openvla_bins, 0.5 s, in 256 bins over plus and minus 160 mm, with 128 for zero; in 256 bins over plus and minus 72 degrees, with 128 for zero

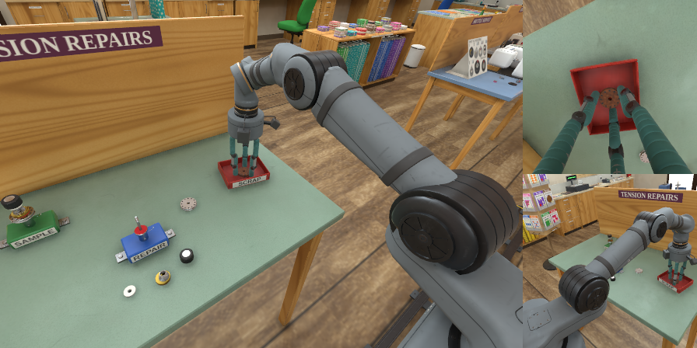R -56 -16 814, -7 76 65, 84 39 -37, 42. Base. Camera 1400, 7 -76 -65

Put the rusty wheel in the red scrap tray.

128 128 128 128 128 128 109 128 128 128
